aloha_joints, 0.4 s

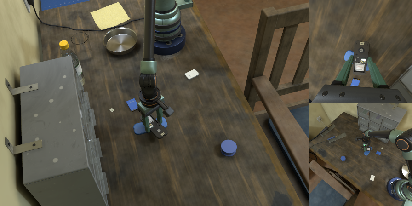R joints 20 42 91 47 136, 438 -161 49, 0 0 -100, 40 -91 0, 43. Camera 1117 -263 1067, -60 10 -79, 25 97 -7
[0.353, 0.735, 1.589, 0.818, 2.372, 0.54]

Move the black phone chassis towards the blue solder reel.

[0.199, 0.895, 1.331, 0.912, 2.547, 0.42]
